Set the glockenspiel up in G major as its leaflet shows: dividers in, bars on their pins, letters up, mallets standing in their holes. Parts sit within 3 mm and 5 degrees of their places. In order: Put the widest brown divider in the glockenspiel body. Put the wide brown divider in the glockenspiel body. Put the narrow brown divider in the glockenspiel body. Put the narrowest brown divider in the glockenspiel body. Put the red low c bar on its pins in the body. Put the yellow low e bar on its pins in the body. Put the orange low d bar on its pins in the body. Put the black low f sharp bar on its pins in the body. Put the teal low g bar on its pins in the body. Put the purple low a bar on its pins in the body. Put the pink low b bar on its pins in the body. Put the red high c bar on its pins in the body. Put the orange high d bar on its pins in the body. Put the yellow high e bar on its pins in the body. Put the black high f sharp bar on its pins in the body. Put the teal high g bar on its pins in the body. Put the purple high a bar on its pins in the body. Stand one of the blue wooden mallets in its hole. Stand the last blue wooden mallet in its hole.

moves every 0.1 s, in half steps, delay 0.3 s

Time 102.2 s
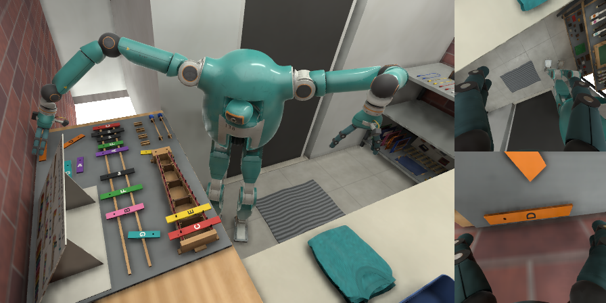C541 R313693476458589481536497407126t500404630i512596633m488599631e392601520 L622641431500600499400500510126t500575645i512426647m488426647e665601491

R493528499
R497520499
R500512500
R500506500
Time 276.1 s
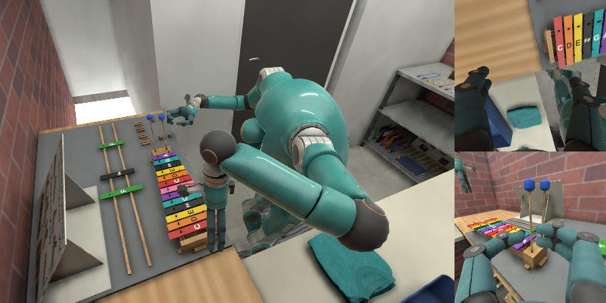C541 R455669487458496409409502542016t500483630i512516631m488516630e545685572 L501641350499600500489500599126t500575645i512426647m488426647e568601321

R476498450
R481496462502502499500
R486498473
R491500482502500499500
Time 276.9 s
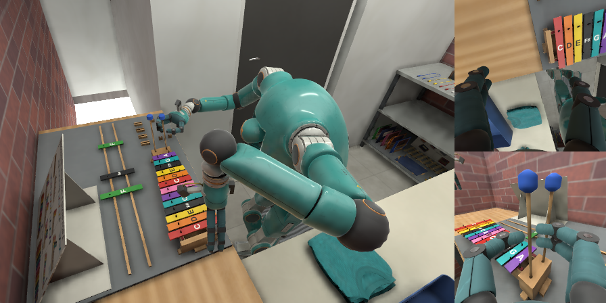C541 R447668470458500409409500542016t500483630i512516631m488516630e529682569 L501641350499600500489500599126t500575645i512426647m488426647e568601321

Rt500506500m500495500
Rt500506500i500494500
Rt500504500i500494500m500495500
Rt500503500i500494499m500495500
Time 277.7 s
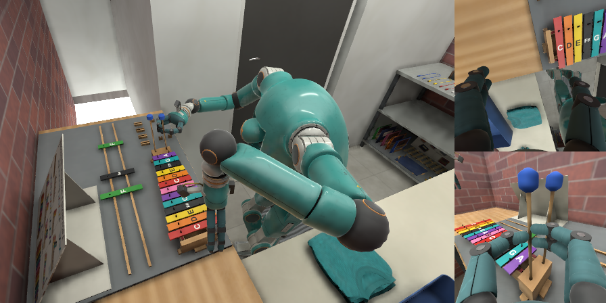C541 R447668470458500409409500542002t500489630i512508631m488509631e528682569 L501641350499600500489500599126t500575645i512426647m488426647e568601321

hold
Ri500497499m500499499
R503498503t500504498m500498499
R505494505i500496498
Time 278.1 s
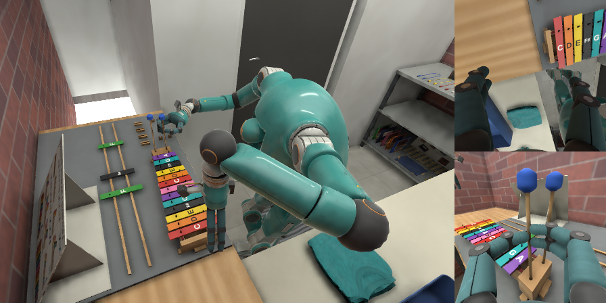C541 R447668470458500409409500542001t500489629i512507630m488507630e528682569 L501641350499600500489500599126t500575645i512426647m488426647e568601321

R506492507t500505498i500495498m500497499
R505494505i500495497m500497498
R503496503t500506497i500494497m500496498
hold
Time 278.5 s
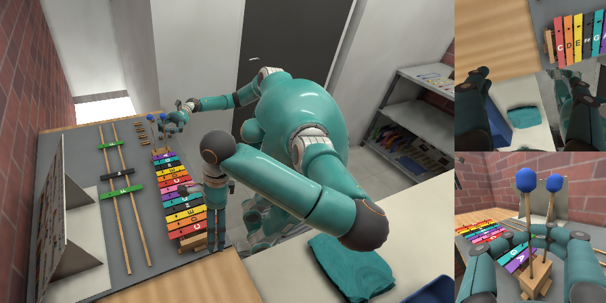C541 R447667470458500409409500542000t500490629i512507631m488507630e529681570 L501641350499600500489500599126t500575645i512426647m488426647e568601321

hold
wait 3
R500500500498500501500
hold
R500502500496500501500
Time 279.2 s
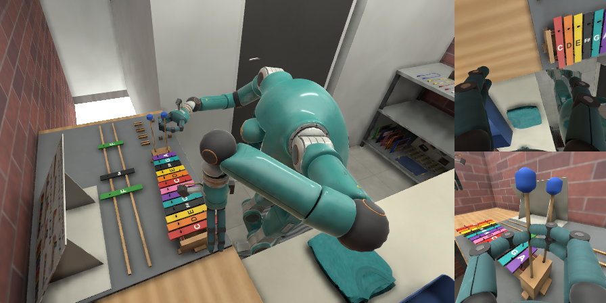C541 R448667471458500409409500542000t500490630i512507631m488507630e529681571 L501641350499600500489500599126t500575645i512426647m488426647e568601321

R498504501496500501500
R498504501496500499500
R498504501
R500506500
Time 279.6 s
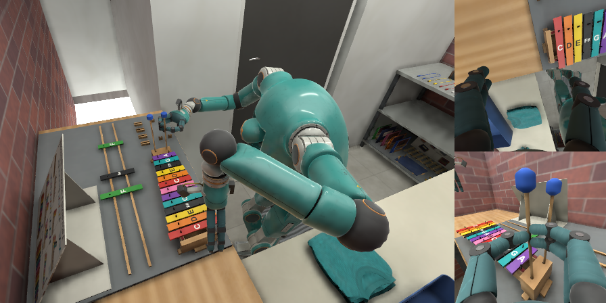C541 R448667471458498409409500542000t500490630i512507631m488507630e530682569 L501641350499600500489500599126t500575645i512426647m488426647e568601321

R500506500
hold
hold
hold
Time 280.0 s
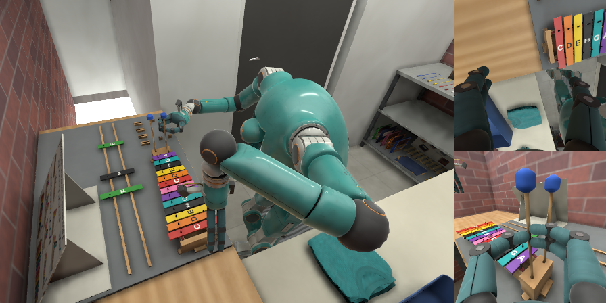C541 R448668471458497409409501542000t500490630i512507631m488507630e531684568 L501641350499600500489500599126t500575645i512426647m488426647e568601321

R500502500t500504498i500495497m500497498
R500504500t500501499i500498499m500499499
R500506500t500499500i500501500m500501500
R500508500t500498500i500503500m500503500
Rt500496500i500504500m500504500
Rt500493500i500509500m500508500
Rt500495500
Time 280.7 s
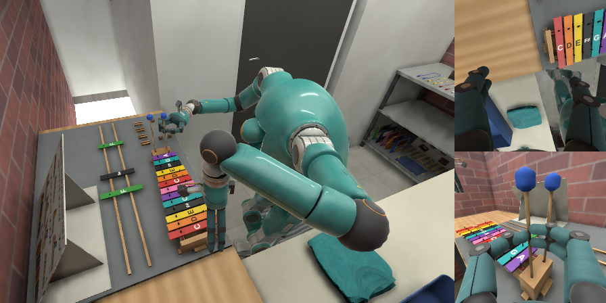C541 R448669471458497409409501542000t500489630i512507631m488507630e532685567 L501641350499600500489500599126t500575645i512426647m488426647e568601321

R504500507
R509500516i500502500
R515500533
R521498548
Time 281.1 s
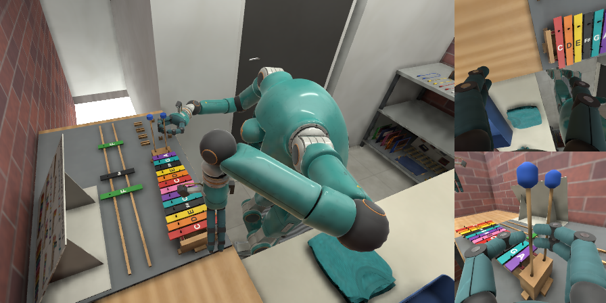C541 R448669471458497409409501542013t500484630i512514631m488513630e532685567 L501641350499600500489500599126t500575645i512426647m488426647e568601321

R525498553
R524498551
R519498538
R510500522
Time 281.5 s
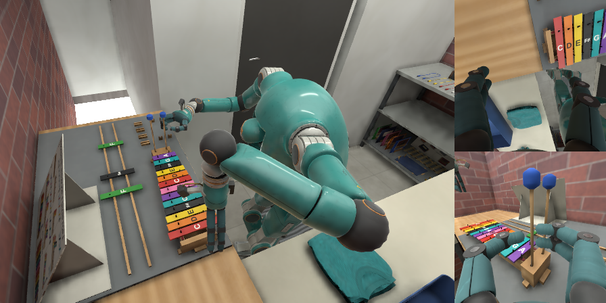C541 R451669478458497409409502542016t500483630i512516631m488515630e538685570 L501641350499600500489500599126t500575645i512426647m488426647e568601321

R505500509
hold
R500500500
hold
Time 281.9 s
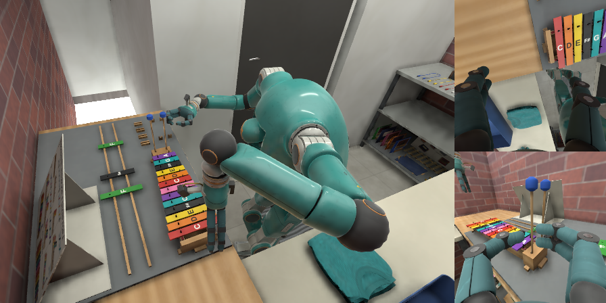C541 R455669487458496409409501542016t500483630i512516631m488515630e545684572 L501641350499600500489500599126t500575645i512426647m488426647e568601321

hold
R496500493
R491500484502500501500
R481498470504500501500
R474498459504500499500
R474496457504500499500
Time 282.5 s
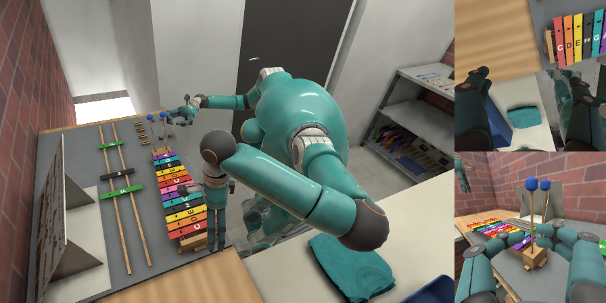C541 R454669486458496409409501542016t500483630i512516631m488515630e545685572 L501641350499600500489500599126t500575645i512426647m488426647e568601321

R479498460
R483498467
R487500476
R491500484e482490501
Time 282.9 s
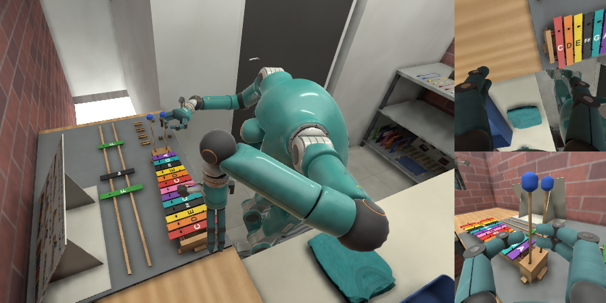C541 R449668477458499409409500542016t500483630i512516631m488515630e536683571 L501641350499600500489500599126t500575645i512426647m488426647e568601321

R495500489e486490504
Re494496502
R499500498502500499500
hold
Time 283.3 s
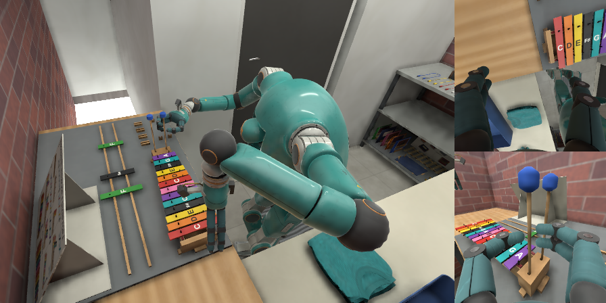C541 R447668472458499409409500542016t500483630i512516631m488515630e530682570 L501641350499600500489500599126t500575645i512426647m488426647e568601321

Rt500505500i500496500m500496501
Rt500506500i500495500
Ri500495500m500495501
Rt500504500i500495500m500495500
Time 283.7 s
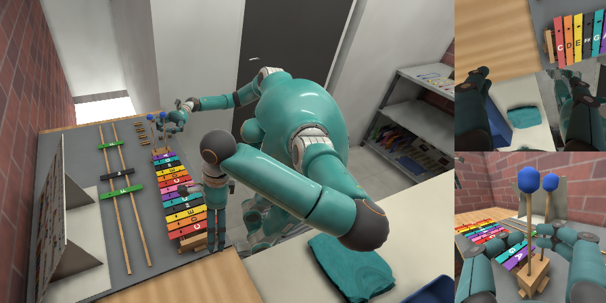C541 R447668472458500409409500542016t500483630i512516631m488515630e529681570 L501641350499600500489500599126t500575645i512426647m488426647e568601321

Rt500503500i500495500m500494500
Rt500504500i500495500m500494500
Rt500504500i500495500m500495500
Rt500500499i500499499m500499499
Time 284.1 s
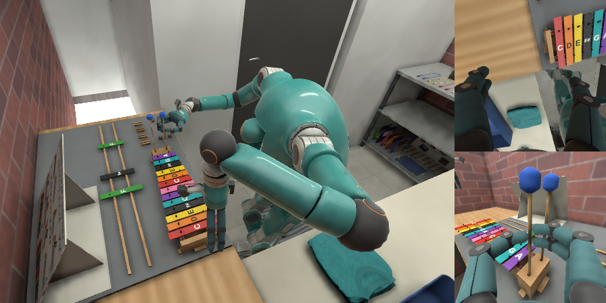C541 R447668472458500409409500542004t500489630i512510631m488510631e529681570 L501641350499600500489500599126t500575645i512426647m488426647e568601321

Rt500503496i500497497m500498497
Rt500505495i500496496m500496496
hold
R502498499t500507496i500495498
